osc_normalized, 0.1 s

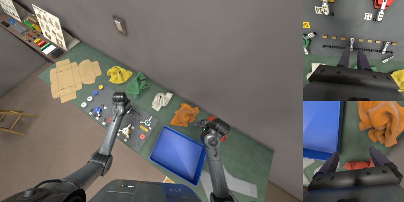R 300 -330 144, 0 0 -100, 100 0 0, 94. L 445 214 90, 0 1 -100, 57 82 1, 26. Base. Camera 216 4 869, 36 2 -93, 7 -100 0

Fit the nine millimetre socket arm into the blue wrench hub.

[0.000, 0.000, 0.000, 0.000, 0.000, 0.000, -1.00, 0.004, -0.016, -0.036, -0.003, -0.001, 0.036, 0.44, 0.000, 0.000, 0.000]
